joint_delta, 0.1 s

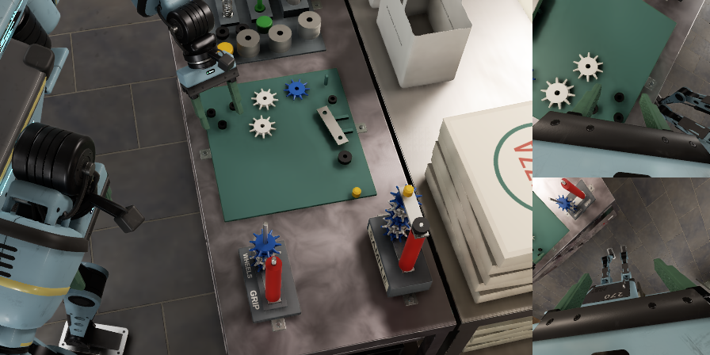R joints 140 33 -71 104 128 -115 84, 336 -145 403, 0 0 -100, 0 -100 0, 110. L joints 124 94 -122 129 -93 46 -15, 380 347 37, 36 -40 -85, -75 -67 0, 68. Torso joints 467. Base. Camera 658 -548 1334, -10 51 -86, 98 21 0

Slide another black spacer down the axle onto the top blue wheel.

L496498497497500493498500 B500500500
